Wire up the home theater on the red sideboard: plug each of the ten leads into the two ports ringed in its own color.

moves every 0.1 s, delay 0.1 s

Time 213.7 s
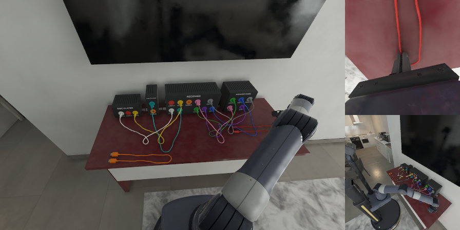C546 R659670378506600501487500599003e597591321 E494546

hold
hold
R498492501
R497479501
R495465500
R491456499501500499500
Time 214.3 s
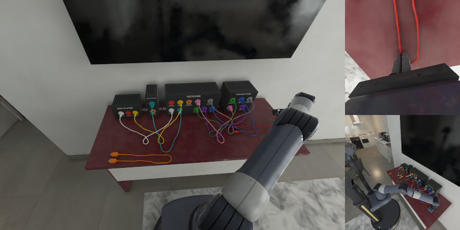C546 R658664378506600501487500599003e596587320 E494546

R484450498502500498500
R478447497503500498500
R474446497504500498500
R473447498504500497500
R477446498504500497500
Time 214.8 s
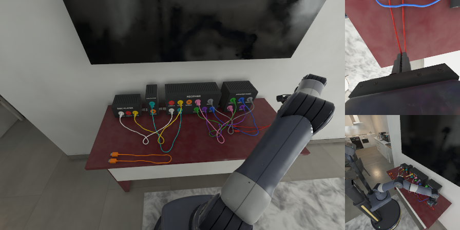C546 R648636378510599506487495599003e583563313 E494546

R483444498504501498500
R489443499504501498500
R492442499504500497500
R490443498505500497500
R485444498505500498500
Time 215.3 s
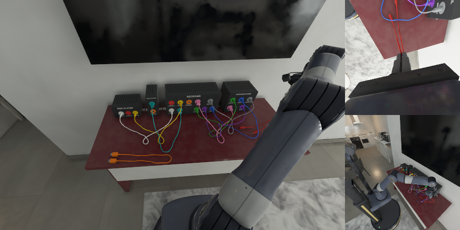C546 R641605377515598514487488598003e574552306 E494546

R480444498504500498500
R477448498504501498500
R478456498504501499500
R482468498503500499500
R488480499
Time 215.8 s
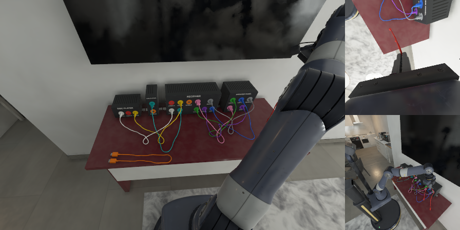C546 R630577376519596522488480597003e567546301 E494546

R492489499
R496496499
R498498499
hold
hold
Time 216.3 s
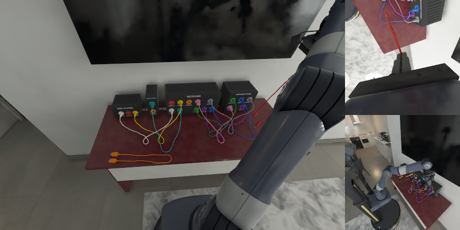C546 R627572376519596522488480597003e566545301 E494546

hold
hold
hold
R500502499
hold
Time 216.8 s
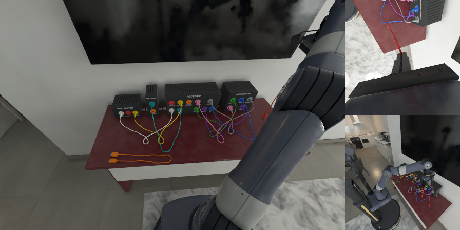C546 R627572376519596522488480597003e566545301 E494546

hold
hold
hold
hold
hold
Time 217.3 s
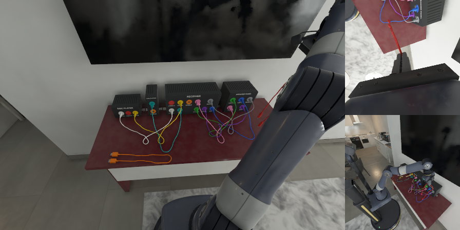C546 R627573376519596522488480597003e566545301 E494546

hold
hold
hold
hold
hold
